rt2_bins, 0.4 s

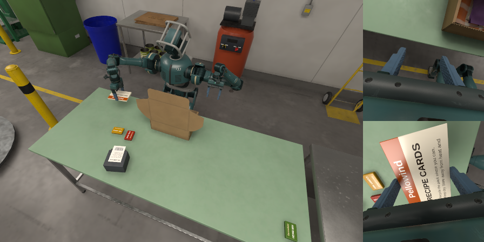R 482 -274 978, 0 1 -100, -98 -18 0, 99. L 277 396 1012, 37 1 -93, 0 -100 -1, 70. Base. Camera 1321 525 1857, -64 -22 -74, -36 93 2

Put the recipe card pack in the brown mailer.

0 113 190 134 127 128 117 48 128 128 128 128 128 128 93 128 128 128
